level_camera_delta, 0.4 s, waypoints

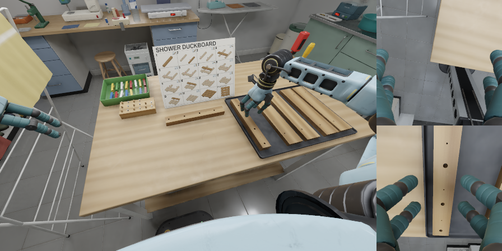R 285 450 430, 0 100 0, 95 0 30, 48, tips 19 -32 131, 19 32 131, -19 32 131, -19 -32 131. L -393 276 173, 0 100 0, 90 0 44, 112, tips 19 66 131, 19 -66 131, -19 -66 131, -19 66 131. Base. Head -14 53. Camera 550, 0 80 61, 100 0 0

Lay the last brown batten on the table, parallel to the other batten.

R513566500499505499500t500500500i500500500m500500500r500500500 L499500500 B500500500
